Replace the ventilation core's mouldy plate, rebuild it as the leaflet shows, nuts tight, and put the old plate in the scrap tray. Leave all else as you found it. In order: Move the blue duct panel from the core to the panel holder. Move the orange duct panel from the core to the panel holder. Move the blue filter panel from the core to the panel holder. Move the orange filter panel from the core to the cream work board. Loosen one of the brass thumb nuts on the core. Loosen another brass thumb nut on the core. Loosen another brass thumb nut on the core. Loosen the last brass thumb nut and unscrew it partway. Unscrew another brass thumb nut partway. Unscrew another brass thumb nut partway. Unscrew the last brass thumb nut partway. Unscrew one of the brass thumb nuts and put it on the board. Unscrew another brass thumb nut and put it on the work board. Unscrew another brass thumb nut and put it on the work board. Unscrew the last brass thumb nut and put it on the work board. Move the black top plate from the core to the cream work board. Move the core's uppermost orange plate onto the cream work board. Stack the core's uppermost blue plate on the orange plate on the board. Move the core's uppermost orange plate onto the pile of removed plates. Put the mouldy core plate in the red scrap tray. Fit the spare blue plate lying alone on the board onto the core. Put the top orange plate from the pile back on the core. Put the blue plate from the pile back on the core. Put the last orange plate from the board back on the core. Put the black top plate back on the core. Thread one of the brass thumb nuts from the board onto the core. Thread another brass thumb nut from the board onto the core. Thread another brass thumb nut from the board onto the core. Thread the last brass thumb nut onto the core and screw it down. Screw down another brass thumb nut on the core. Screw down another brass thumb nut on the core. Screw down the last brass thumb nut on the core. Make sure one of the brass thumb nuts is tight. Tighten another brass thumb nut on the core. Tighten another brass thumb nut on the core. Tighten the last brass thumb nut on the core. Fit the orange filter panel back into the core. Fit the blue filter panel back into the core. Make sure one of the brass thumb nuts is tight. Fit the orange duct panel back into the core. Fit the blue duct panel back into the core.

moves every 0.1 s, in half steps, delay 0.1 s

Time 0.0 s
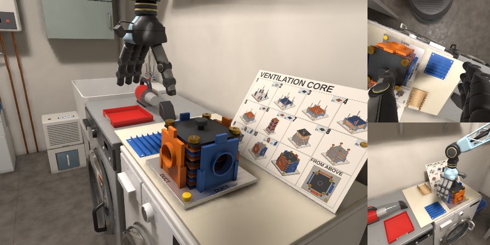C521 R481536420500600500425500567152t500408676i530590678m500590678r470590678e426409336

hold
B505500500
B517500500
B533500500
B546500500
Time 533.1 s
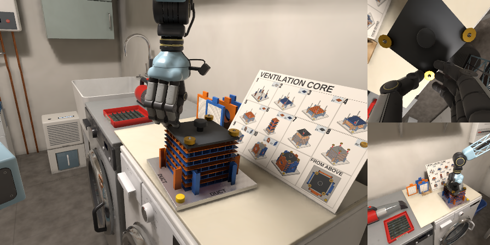C521 R498556405500600500452500412024t500478676i530519678m500525678r470519678e481427308

R501500498500570500500t500510495i500497498m500491497r500497498
R500500500500588500500
R500500500500598500500t500510497i500496499m500491498r500496499
R498498499500602500500t500508498i500498500
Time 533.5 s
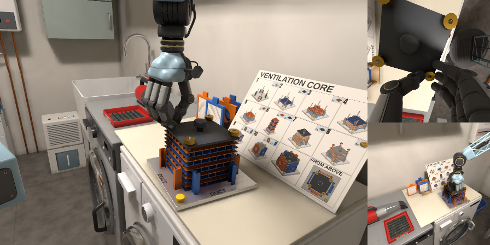C521 R498557404500600500417500444021t500480674i530517676m500524678r470517676e475420314

R499498497500604500500e453464542
R498498499500604500500t500508497i500499500m500489497
R498500499500602500500t500509497m500488497r500499500
R500500500500600500500i500499500
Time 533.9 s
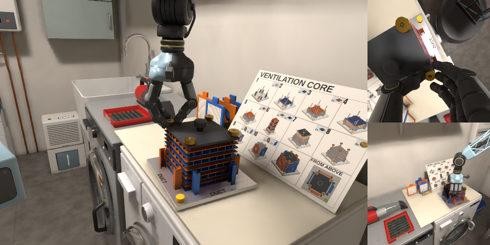C521 R498557404499600500402499518021t500481675i530515676m500525679r470515676e464412323

R500498500500600500500
R500500500498598499500i500499500r500499500e467484534
R500500500498596499500m500487496
R500500500500596500500
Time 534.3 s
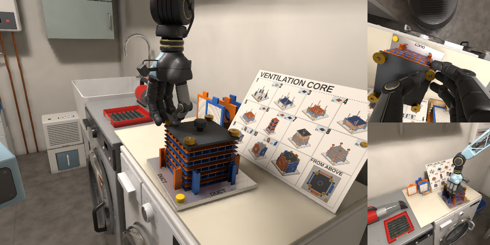C521 R498557403499600500440500580020t500481675i530514676m500525679r470514676e456408331

R500500500500596500500
R502500501500594500500
R502500501500594500500
R502500501498594499500e482494519
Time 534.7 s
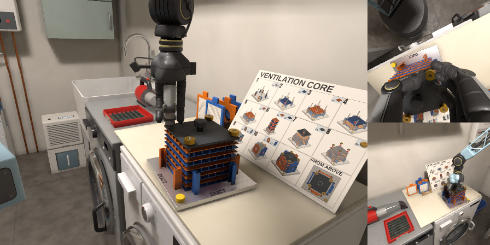C521 R497557404499600500507500600020t500481675i530513676m500525679r470513676e450405337

R502500501498594499500
R502500501500592500500
R502500501500590500500
R502500501500590500500
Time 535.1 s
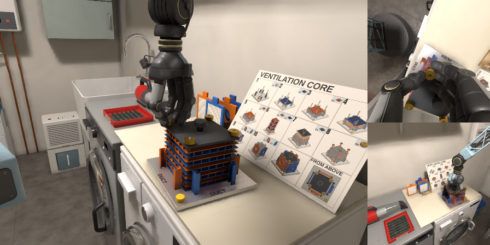C521 R497556404499600500570500572020t500481675i530513676m500524679r470513676e446404342

R503500499500590500500
R503500499498590499500
R503500499498590499500
R503500499500590500500
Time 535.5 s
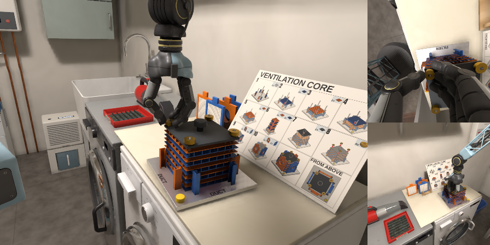C521 R497556404499600500599501512020t500480675i530513676m500524679r470513676e442404346

R501500498500590500500e491498511
R503500499498590499500
R503500499498590499500
R501500498500590500500i500499500m500488496
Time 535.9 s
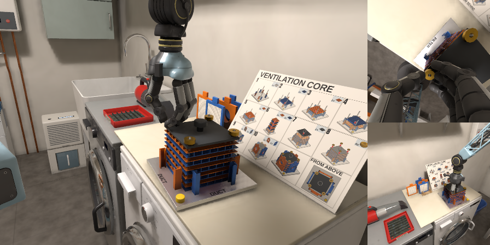C521 R497556405499600500585501448020t500480675i530513676m500523679r470513676e440403349

R502500497500590500500
R502500497498590499500
R501502498498590499500r500499500
R502502497500590500500t500510497
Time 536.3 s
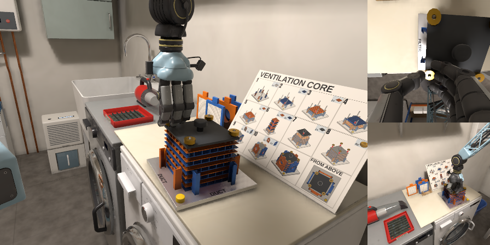C521 R497556405500600500534500406020t500480675i530513676m500523679r470513676e437403353

R502500497499590502500e497500510
R502500497497590501500
R502502497497588501500m500488496
R499502497500562500500
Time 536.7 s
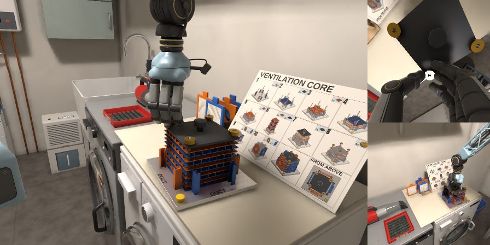C521 R498556405500600500467500406020t500480676i530513676m500523679r470512676e435403355

R499502497500528500500t500509497
Ri500501500r500501500
Rt500508497
Rt500507498m500490497
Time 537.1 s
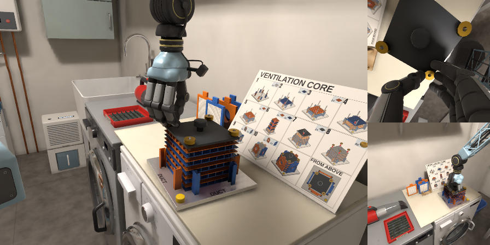C521 R498556405500600501441501419020t500480676i530513676m500523679r470512676e434403356

R499496497t500503499m500495499
R499486497t500500499i500499500m500501500r500499500
R499472497t500499500i500501500r500501500
R500460500m500502500
